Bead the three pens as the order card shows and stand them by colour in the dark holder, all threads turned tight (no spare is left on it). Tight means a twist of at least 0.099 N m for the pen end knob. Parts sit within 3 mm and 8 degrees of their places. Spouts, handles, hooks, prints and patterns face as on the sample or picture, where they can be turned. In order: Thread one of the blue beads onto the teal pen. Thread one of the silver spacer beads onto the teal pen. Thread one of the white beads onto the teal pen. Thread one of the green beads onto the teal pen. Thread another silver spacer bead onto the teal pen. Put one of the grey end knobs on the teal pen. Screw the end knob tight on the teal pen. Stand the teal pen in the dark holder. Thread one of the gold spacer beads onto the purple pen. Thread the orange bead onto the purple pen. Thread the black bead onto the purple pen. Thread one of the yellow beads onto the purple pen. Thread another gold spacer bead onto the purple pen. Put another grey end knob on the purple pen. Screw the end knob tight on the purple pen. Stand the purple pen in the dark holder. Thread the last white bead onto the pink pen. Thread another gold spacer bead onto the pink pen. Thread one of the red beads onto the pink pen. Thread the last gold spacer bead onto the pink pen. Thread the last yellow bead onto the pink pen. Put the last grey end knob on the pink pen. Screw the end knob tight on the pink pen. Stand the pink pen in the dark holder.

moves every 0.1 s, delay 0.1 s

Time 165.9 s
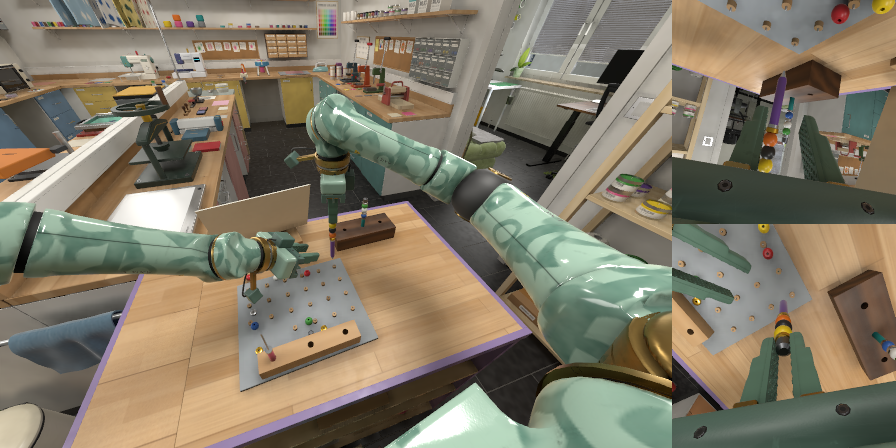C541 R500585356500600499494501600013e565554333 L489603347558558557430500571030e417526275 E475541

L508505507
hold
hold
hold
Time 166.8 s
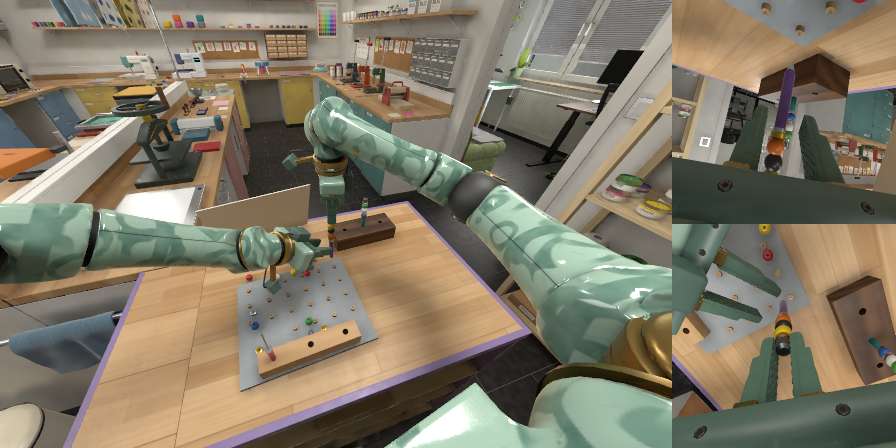C541 R499586357500600500492500600013e564554333 L495606354558557558429499571030e424530278 E475541

L512510512
L509508510
L507506506
L504503503
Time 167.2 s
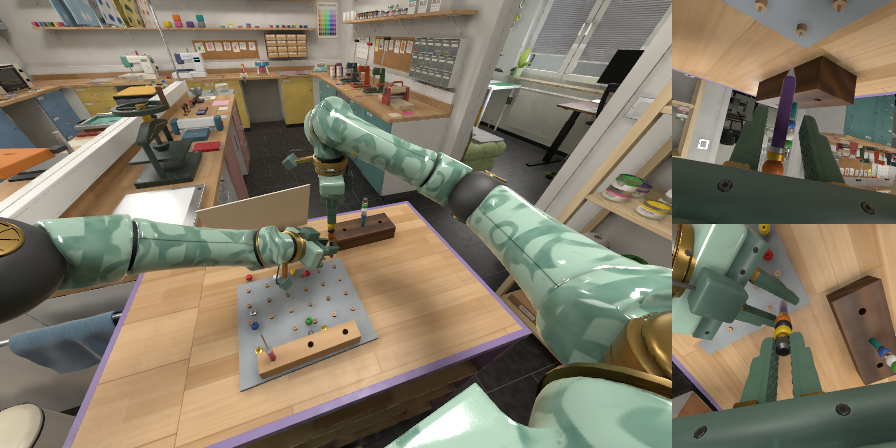C541 R499586356500600500492500600013e564554333 L500610358558557558429499571030e429537280 E475541

hold
hold
L500500499500500500470
hold
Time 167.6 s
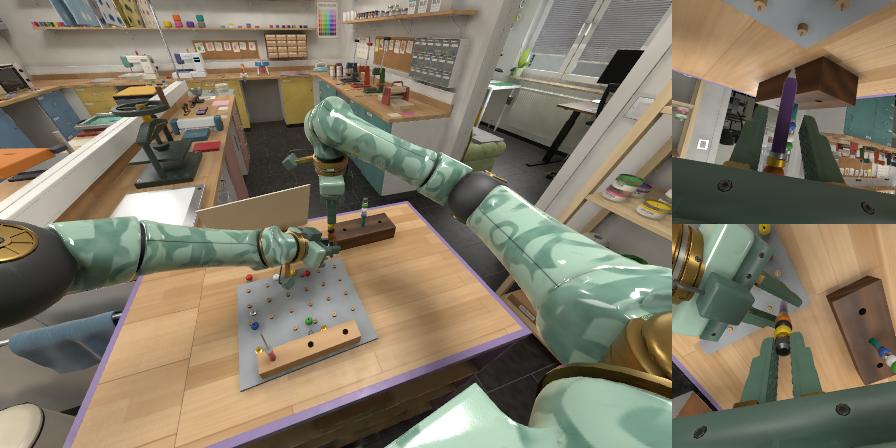C541 R499586356500600500492500600013e564554333 L501611359558557558429499571030e430538281 E475541

hold
hold
R500500499500503500500
R500500499500523500500
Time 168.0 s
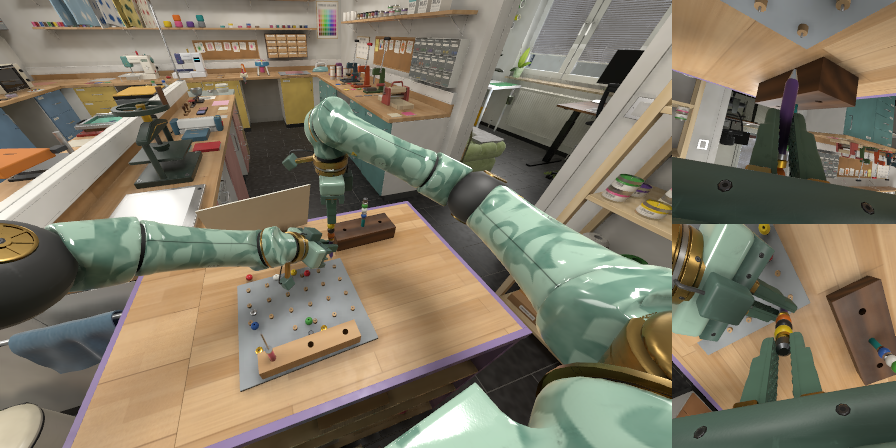C541 R499586357500600500492500600013e564554333 L501611359558557558429499571010e430538281 E475541

R500499499500544500500e504490501
R500499499500553500500
R500499499500555500500
R500499500500555500500
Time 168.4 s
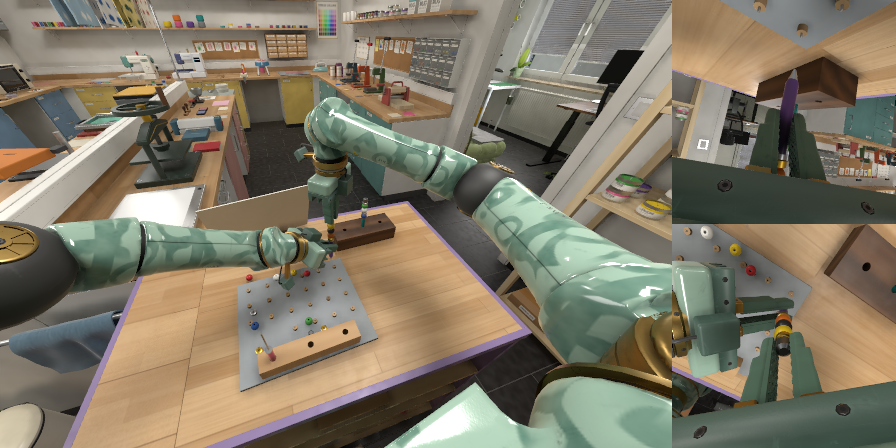C541 R499587356500600500553500585013e565551333 L501611359558557558429499571010e430539281 E475541

R500499500500555500500
R500499500500555500500
R500499499501555499500
R500499499501555499500
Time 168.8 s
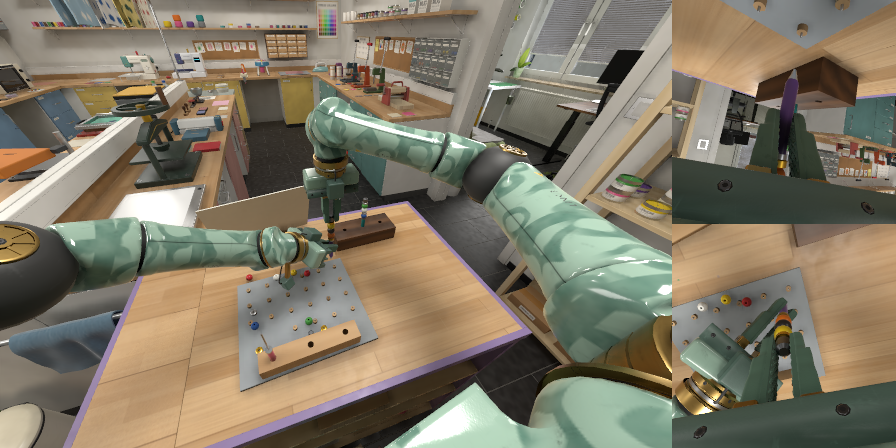C541 R499587356500600499598500518013e567544333 L501611359558557558429499571010e430539281 E475541

R500499500500555500500
R500499500500555500500
R501499500500556499500
R500499499500556499500
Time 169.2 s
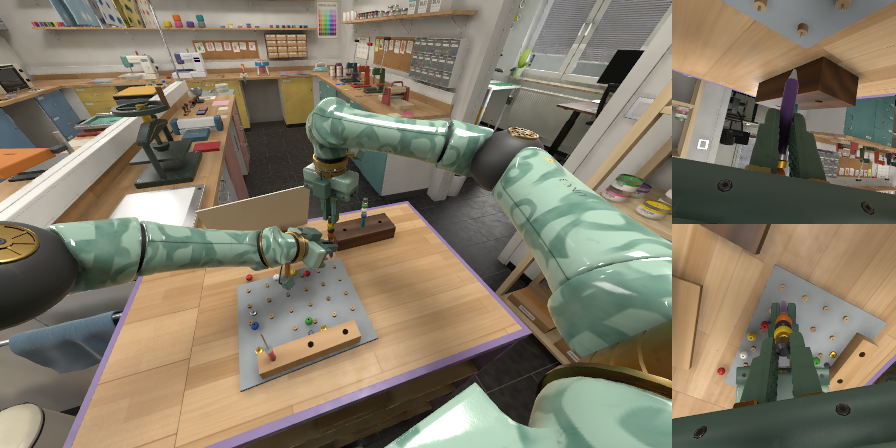C541 R499587356500600500580500440013e568538333 L501611359558557558429499571010e430539281 E475541

R500498499500555499500
R500498499500554500500
R500499500500555500500
R500499500500555500500
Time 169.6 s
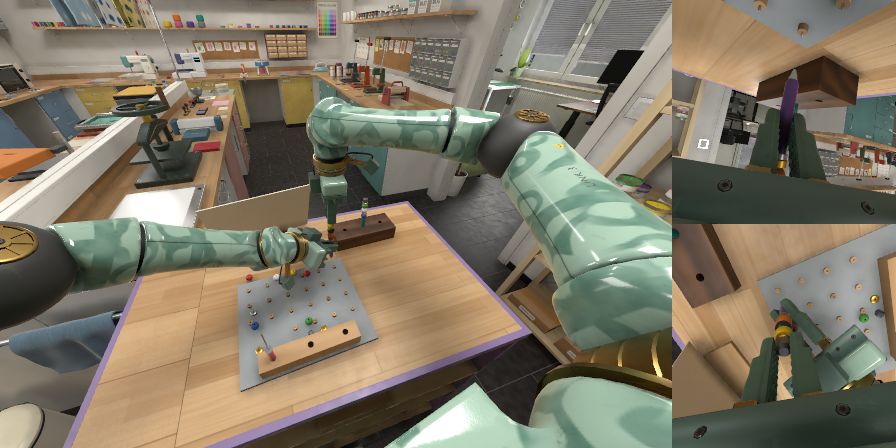C541 R499587356499600500509500400013e568531333 L501611359558557558430499571010e430539281 E475541

R500498499500555499500
R500498499500555499500
R500499499500556500500
R500499499500555500500
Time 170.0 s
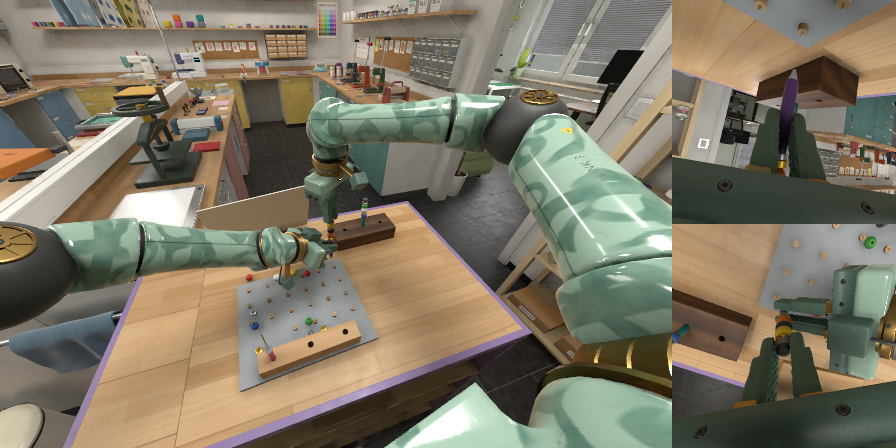C541 R499587357500600500432500426013e567525332 L501611359558557558429499571010e430539281 E475541

R500498499500554500500
R500498499500555500500
R500498499500556500500
R500498499500556500500
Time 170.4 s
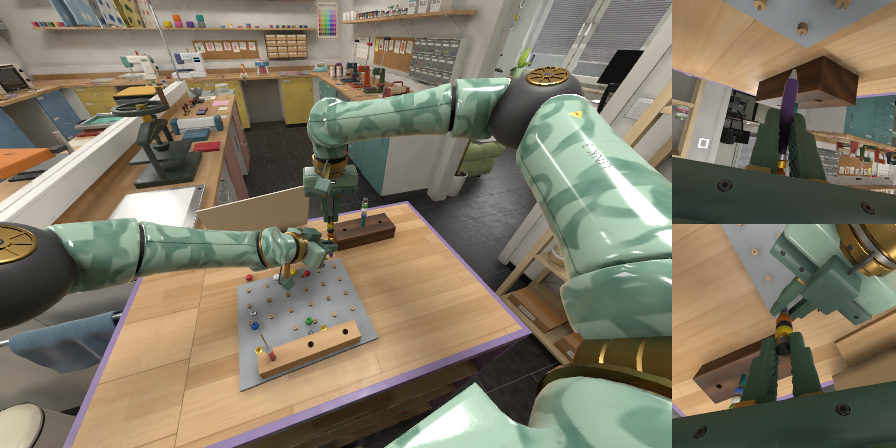C541 R500587357500600500400500499013e566519331 L500611359558557559429499571010e430539281 E475541

R499499499500552500500
R499499499500532500500
R500498499500511500500
hold
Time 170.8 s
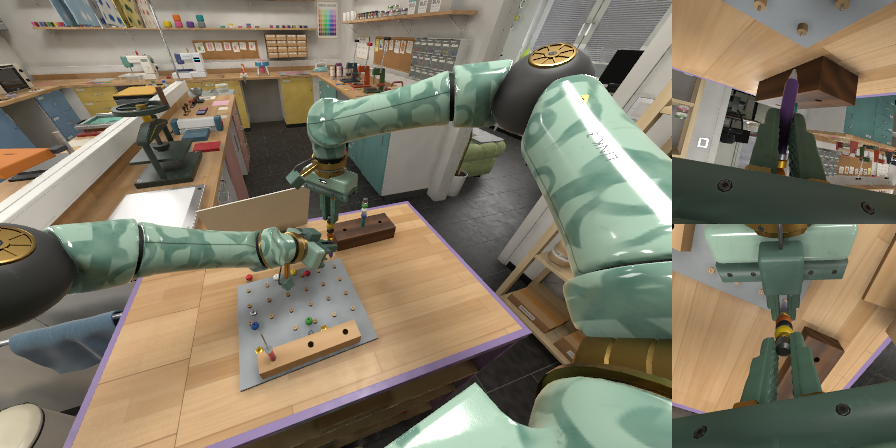C541 R500587357500600501417500556013e564514329 L500611359558556559429499571010e430539281 E475541

hold
R500499499500500500510
R499499499500500500508
R500499499500497500500
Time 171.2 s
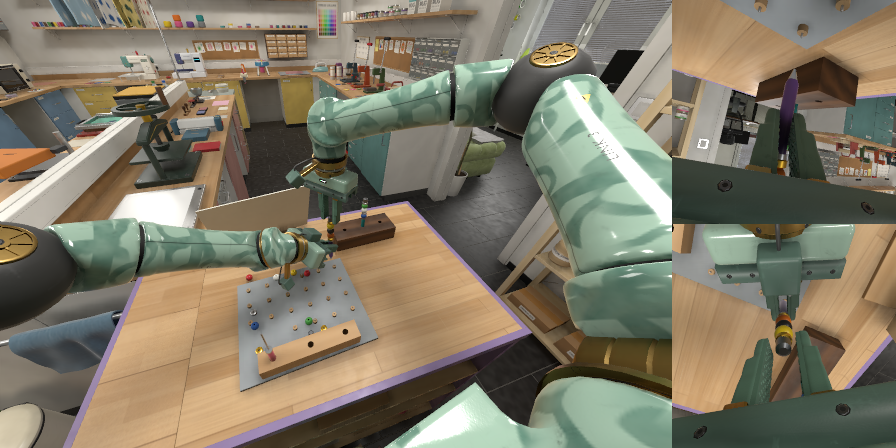C541 R500586356500600501417500557023e564514329 L501611359558557558429499571010e430539281 E475541

R501500499500478500500
R501500500500458500500
R500500500500449500500
R500500499500447500500
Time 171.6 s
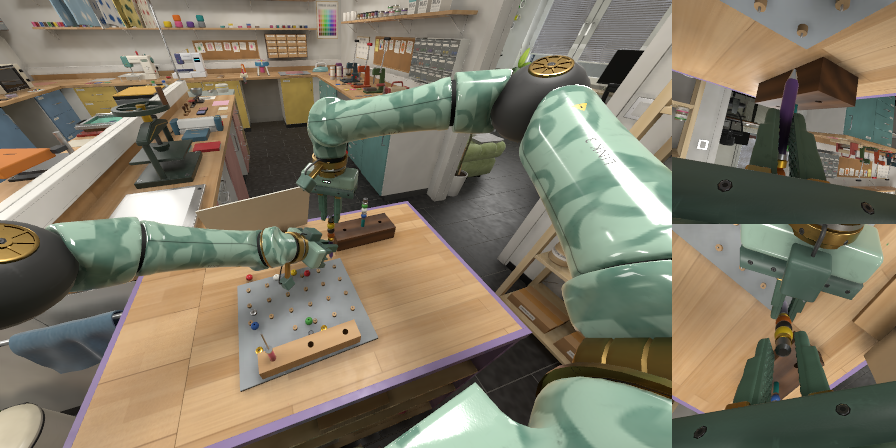C541 R499586357500600500402500518021e565516330 L501611359558557558429499571010e430539281 E475541

R501500499500447500500
R501499500500446500500
R500500500500446500500
R500500500501447500500
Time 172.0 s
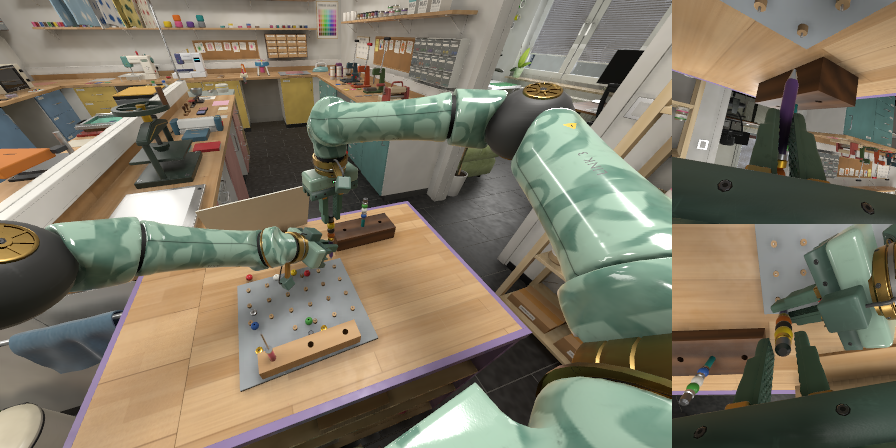C541 R499586356500600500419499442021e567523332 L501611359558557558429499571010e430539281 E475541

R500500499501447500500
R501499499500447500500
R501500499500446500500
R500500500501447500500
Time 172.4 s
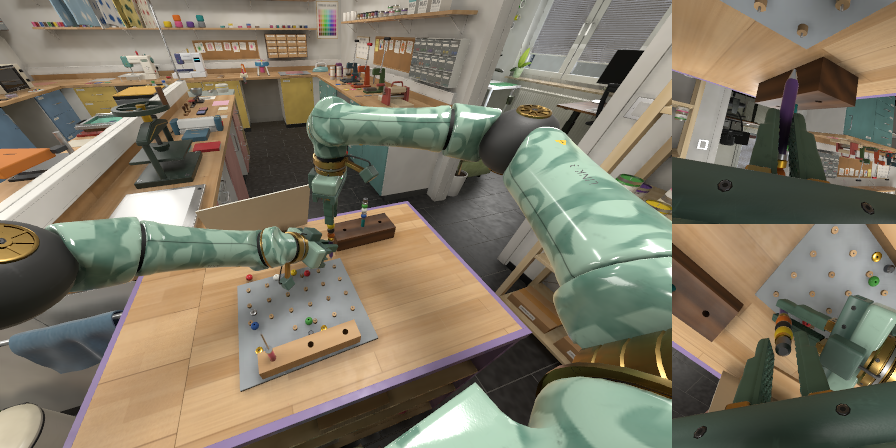C541 R500586356500600499486499401021e568530333 L501611359558557558429499571010e430539281 E475541

R500500500501448500500
R500499499500447500500
R500500499500447500500
R500500499500446500500
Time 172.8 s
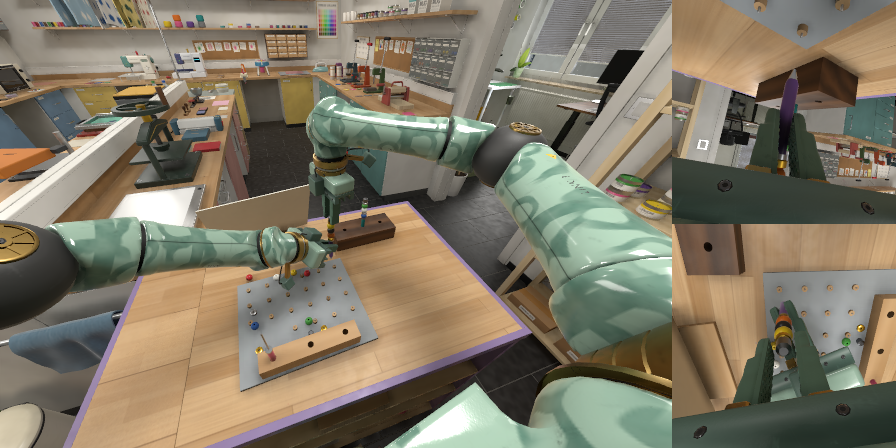C541 R499586356500600499561500421021e568536333 L501611359558557558429499571010e430539281 E475541

R500500499501448500500
R500500499501448500500
R501500499500447500500
R501499500500446500500
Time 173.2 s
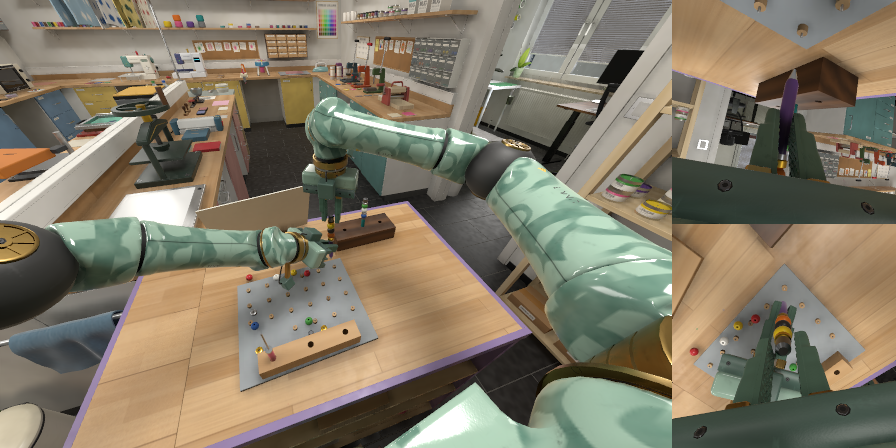C541 R499586356500600500599500488021e568542333 L501611359558557558429499571010e430539281 E475541

R500499500500447500500
R500500499500447500500
R500500499500447500500
R500500499500447500500
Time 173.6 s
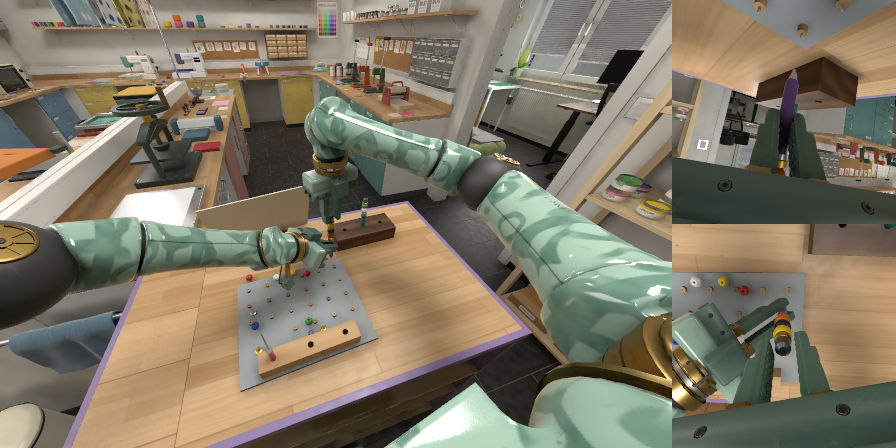C541 R500586356500600500577500563021e566548333 L501611359558557558429499571010e430539281 E475541

R500500499500447501500
R500500499500450501500
R501500500501469500500
R501500500501489500500
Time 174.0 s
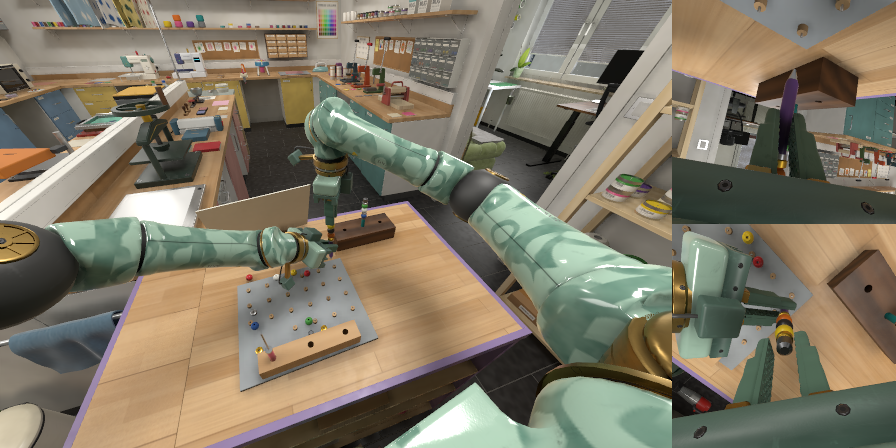C541 R499587356500600500514500599021e565554333 L501611359558557558429499571010e430539281 E475541

R500499499
R500499499500500500479
hold
hold
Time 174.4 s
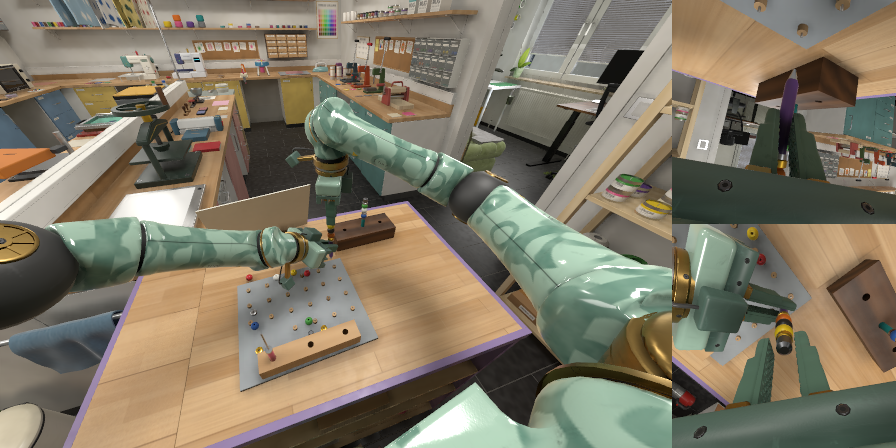C541 R500586356500600500510500599013e564554333 L501611359558557558429499571010e430539281 E475541

hold
R500500499500504500500
R500500499500523500500
R500499500500543500500
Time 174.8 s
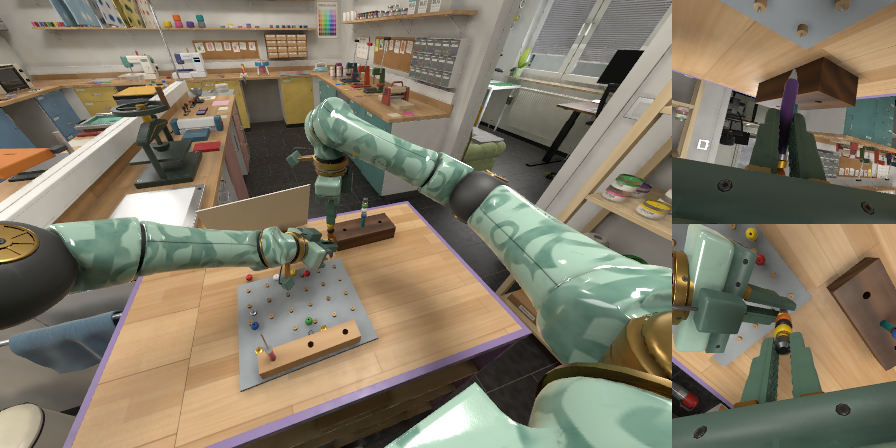C541 R500587356500600500517500599012e564554333 L501611359558557558429499571010e430539281 E475541

R500499500500552500500e503487502
R500499500500553500500
R500499499500553499500
R500499500500553499500
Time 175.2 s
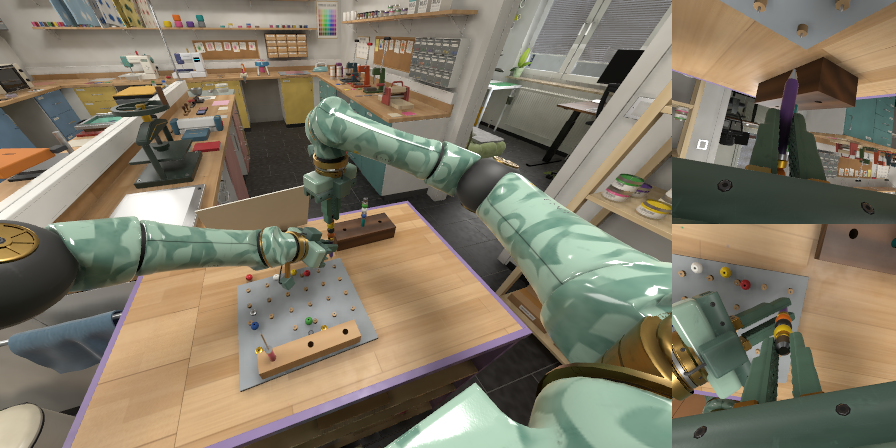C541 R499586356500600499581500559012e566549333 L501611359558557558429499571010e430538281 E475541

R500499500500553500500
R501499500501554500500 L500499499500500500500
R501499500501553499500
R500499500500554499500
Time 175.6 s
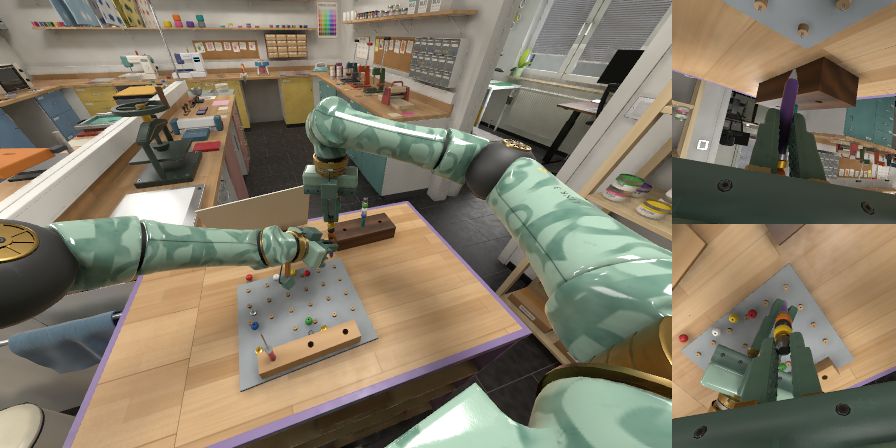C541 R499586356500600500599500483013e568542333 L501611359558558558429499571010e430538281 E475541

R500499500500553499500
R500499500500554499500
R501499500500554500500
R501499500500554500500
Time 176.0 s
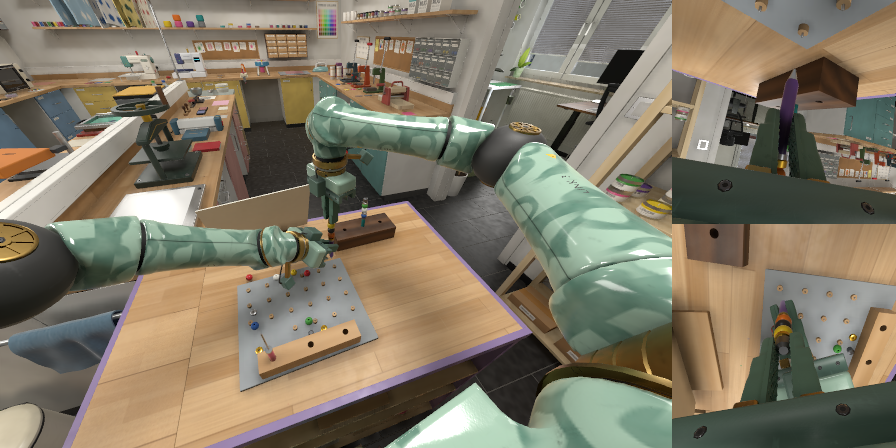C541 R499586356500600499556500417012e568536333 L501611359558557558429499571010e430538281 E475541

R501499499500553499500
R500499499500554499500
R500499499500553499500
R500499499500554499500
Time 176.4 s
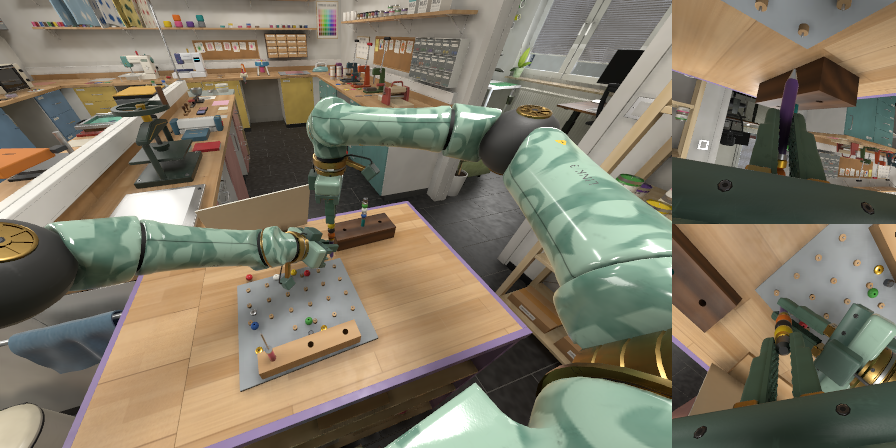C541 R499586356499600500479500402012e568530333 L501611359558557558430499571010e430538281 E475541

R500499499500553500500
R500498499500553500500
R500499499499553500500
R500499498499553500500
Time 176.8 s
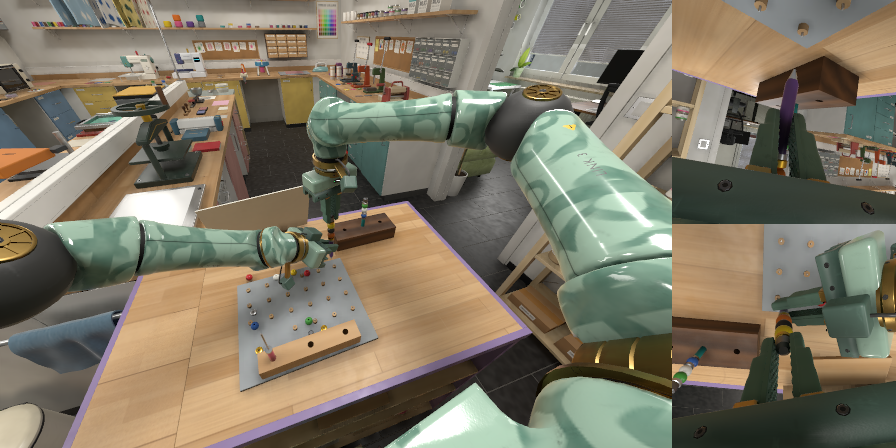C541 R499586357500600500415500447012e567524332 L501610359558557558430499571010e430538281 E475541

R500499498500554500500
R500498498500554500500
R499498498499552500500 L500500500
R499499499499553500500
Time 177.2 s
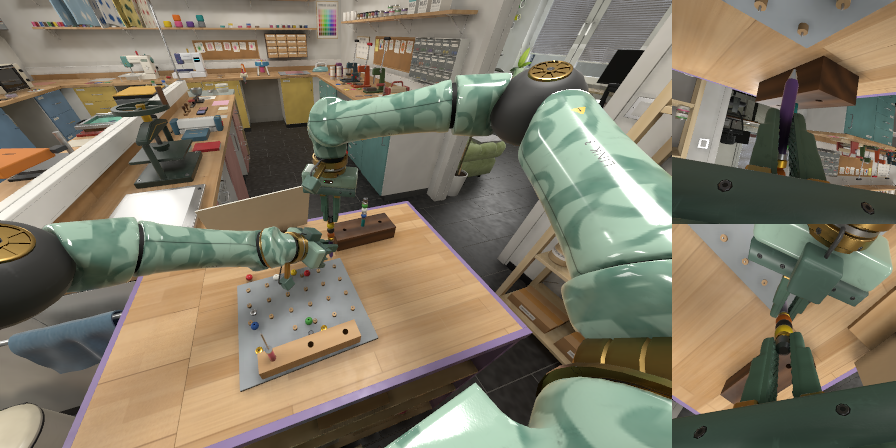C541 R500586357500600501403500525012e566518330 L501610359558557559429499571010e430538281 E475541

R499499498500554500500
R499498498500550500500
R499498498500531500500
hold
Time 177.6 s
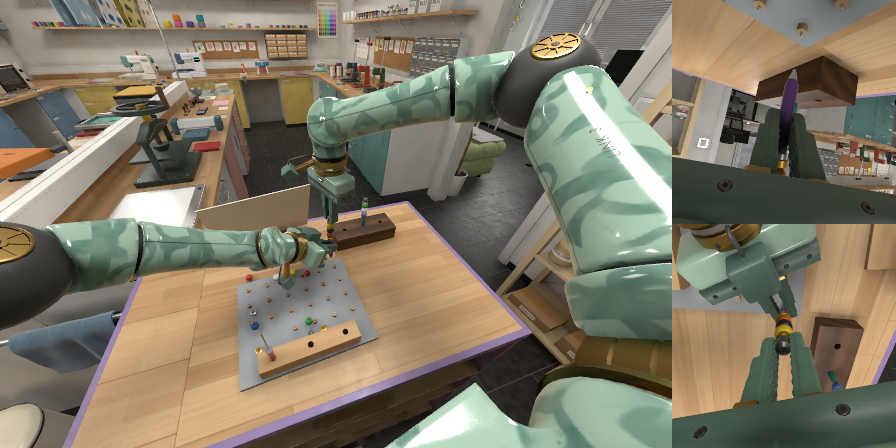C541 R500586357501600500446500584012e563511328 L500610359558557559429499571010e429539281 E475541

hold
hold
R499499498500499501510
R499499498500499501508
R500499499
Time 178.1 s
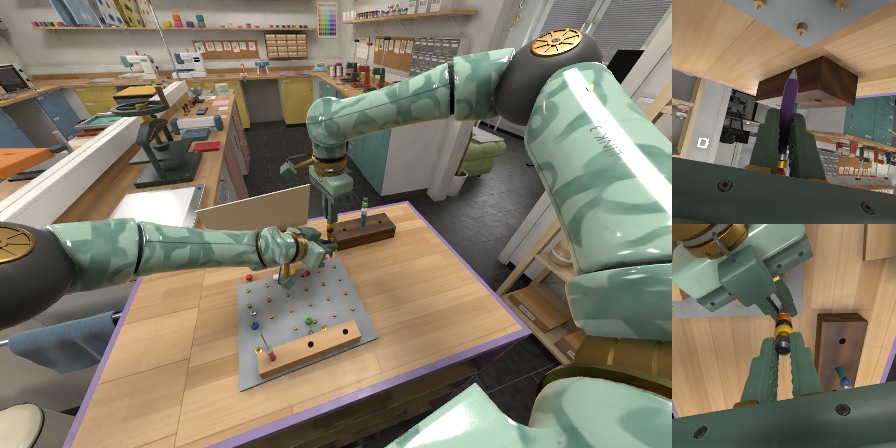C541 R500586357500600500449500586022e563511328 L500611359558557558429499571010e430539281 E475541

hold
R500499499500488500500
R500499499500467500500
R501500500500452500500
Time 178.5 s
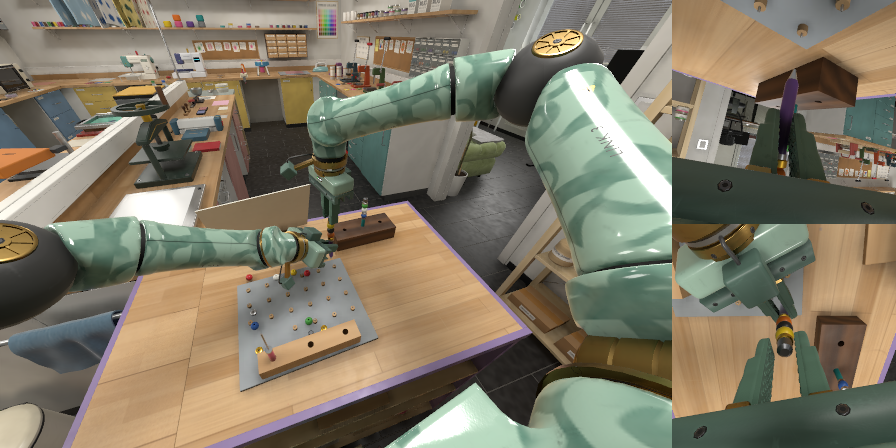C541 R499586356500600500443500582020e563511328 L501611359558557558429499571010e430538281 E475541

R501500500500448499500
R501500499500447499500e504511503
R500500499500447500500
R500499499500446500500
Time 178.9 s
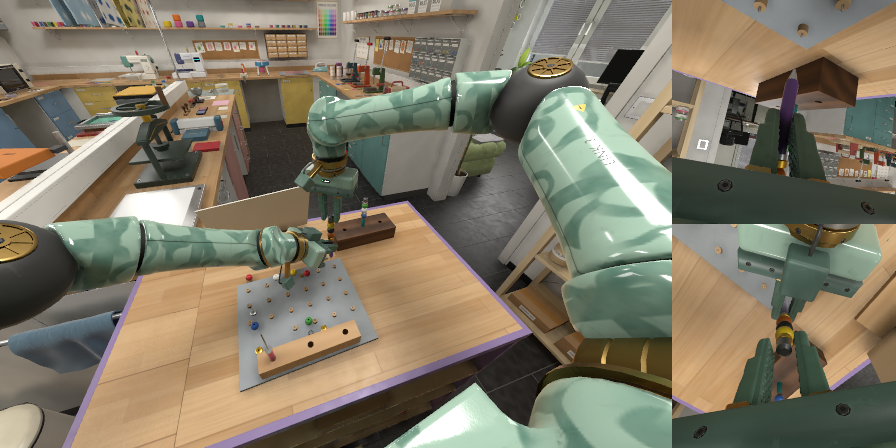C541 R500586356500600500402500521020e565517330 L501611359558557558429499571010e430538281 E475541

R501500500500446500500
R500500500501447500500
R500500499500447500500
R500500499500447500500
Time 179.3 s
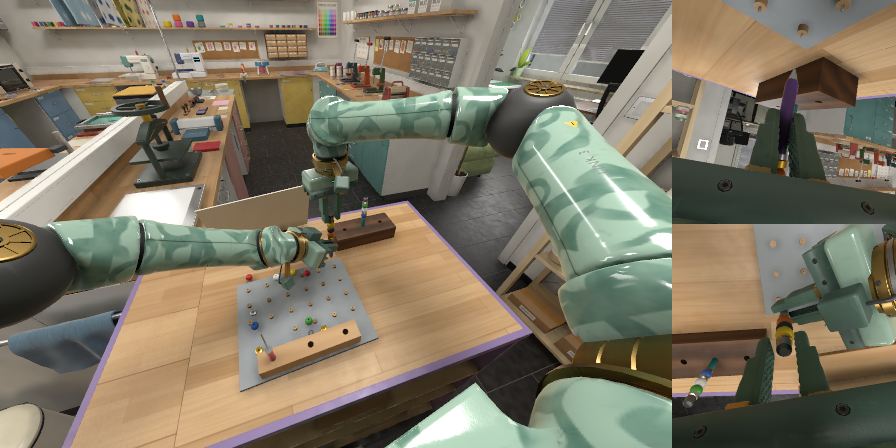C541 R499586356500600500417500444020e567523331 L501610359558557558429499571010e430538281 E475541

R500500500500447500500
R500500499500448500500
R500500499500448500500
R500499499501447500500
